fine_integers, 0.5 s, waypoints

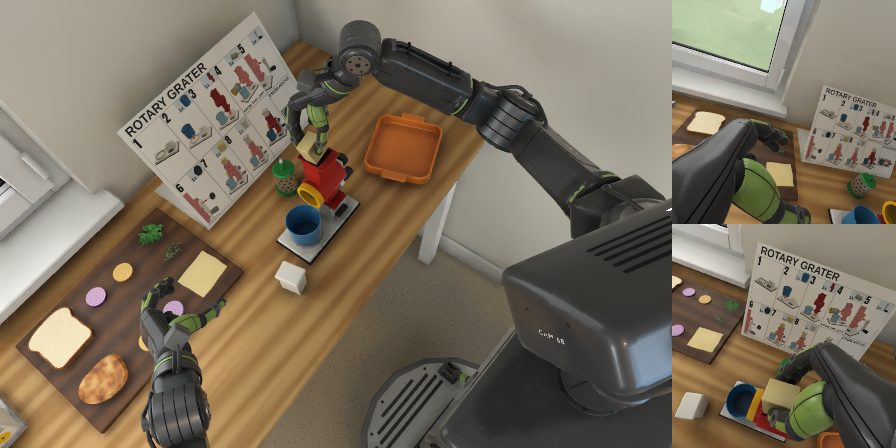R 574 -129 272, -26 34 -91, 97 9 -24, 26, tips 15 25 124, 23 67 125, 7 67 125, -10 42 56, -22 42 51. L 509 213 264, 33 -75 -58, -91 -41 0, 81, tips 15 1 125, 24 -95 125, 6 -95 126, -10 -40 66, -21 -39 59. Base. Camera 125 211 1003, 36 -30 -88, -73 -68 -6
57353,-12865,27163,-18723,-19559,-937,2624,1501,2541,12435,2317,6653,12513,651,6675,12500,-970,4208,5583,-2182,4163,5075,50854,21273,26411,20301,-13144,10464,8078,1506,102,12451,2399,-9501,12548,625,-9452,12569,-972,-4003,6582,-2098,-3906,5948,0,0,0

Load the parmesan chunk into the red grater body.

56526,-13626,26076,-17803,-19866,-5009,1121,1607,3735,12162,2243,6020,12343,646,6055,12311,-980,4228,5568,-2148,4164,5065,50910,21247,26382,20288,-13134,10476,8150,1515,139,12458,2403,-9482,12551,621,-9448,12573,-978,-4018,6536,-2162,-3880,5960,3,-1,2
